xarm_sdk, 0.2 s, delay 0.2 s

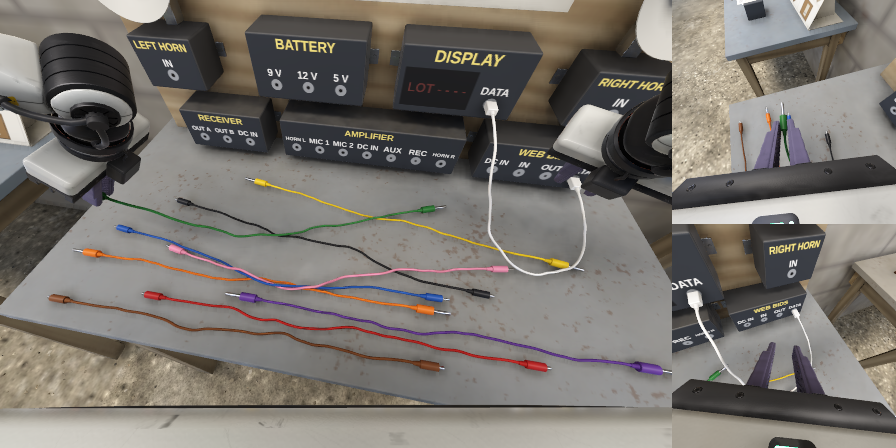R 444 -369 183, 50 -42 -76, -65 -76 0, 32. L 447 380 154, 20 61 -77, 95 -30 0, 13. Base. Head 0 54. Camera 143 0 480, 59 0 -80, 0 -100 0
right.set_servo_cartesian([444.2, -368.8, 182.7, -179.8, -40.5, -40.8])
right.set_gripper_position(211)
left.set_servo_cartesian([447.1, 380.5, 154.0, 179.8, -39.7, 72.4])
left.set_gripper_position(88)
base.move(0.0, 0.0, 0.0)
head.move(-0.1, 53.6)

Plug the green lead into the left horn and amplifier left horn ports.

right.set_servo_cartesian([444.3, -368.7, 182.7, -179.8, -40.6, -40.7])
left.set_servo_cartesian([446.4, 382.6, 155.6, 180.0, -39.9, 72.5])
left.set_gripper_position(0)
base.move(0.0, -0.1, 0.0)
